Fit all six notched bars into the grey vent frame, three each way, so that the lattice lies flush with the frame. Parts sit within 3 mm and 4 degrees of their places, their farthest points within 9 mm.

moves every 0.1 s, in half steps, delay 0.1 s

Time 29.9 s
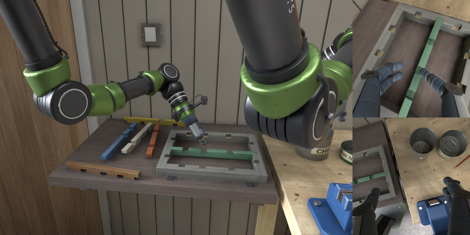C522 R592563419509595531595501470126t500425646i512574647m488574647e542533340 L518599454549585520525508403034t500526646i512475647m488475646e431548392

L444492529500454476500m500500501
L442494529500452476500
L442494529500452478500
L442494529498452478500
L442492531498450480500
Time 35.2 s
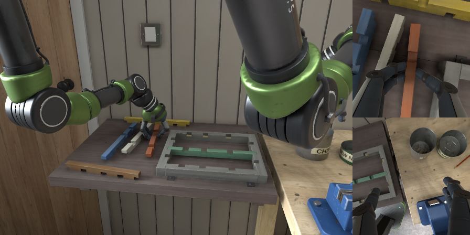C522 R592563419509595531595501470126t500425646i512574647m488574647e542532340 L478612482496594534600505497014t500515644i512484646m488484646e424549386

Lt500484493m500515494
L498498500i500514494
L498490500t500483492i500515494m500516494
L498480500t500482492
L498462498
L502446496m500517493
L516436490t500481491i500516493
L538432483498502502500i500517493m500518493
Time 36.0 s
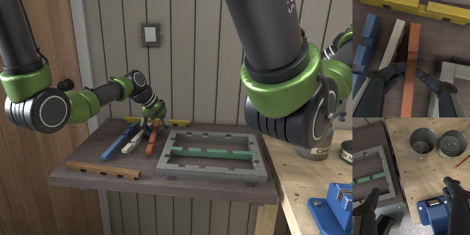C522 R592563419509595530595501470126t500425646i512574647m488574647e542533340 L478606482496594535600505497014t500515644i512484645m488484646e423549386

L568442471498504504500
L595454461500506506500
L615470454500508506500
L623480450500508506500
L627490446500508506500
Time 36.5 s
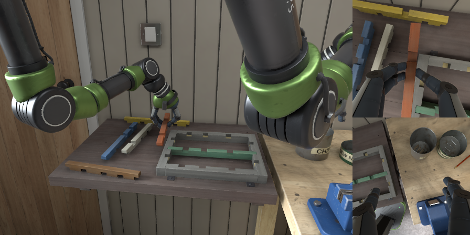C522 R592563419509595530595501470126t500425646i512574647m488574647e542532340 L493597476494594534599508494013t500515644i512484645m488484646e428548389

L627492446500506506500
L627496446502506504500
L627496446502504504500
L627498446502504504500
L627500446500504506500
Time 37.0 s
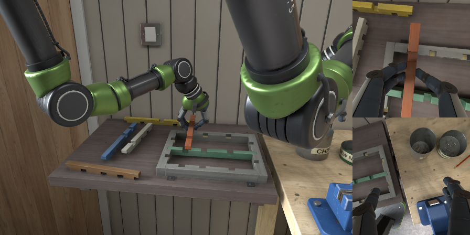C522 R592563419509595530595501470126t500425646i512574647m488574647e542533340 L518596466492593535599513490013t500515644i512484645m488484646e440546394

L623504446500502506500
L617508450500500506500
L599516455500500506500
L579524463
L550528475
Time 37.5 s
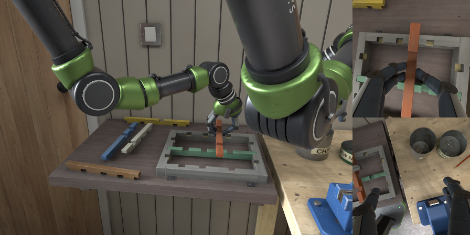C522 R592564419509595531595501470126t500425646i512574647m488574647e542533340 L541598457487593536598518489013t500515644i512484645m488484646e456540397

L528526484
L510516492500500500500
L502508496
hold
hold
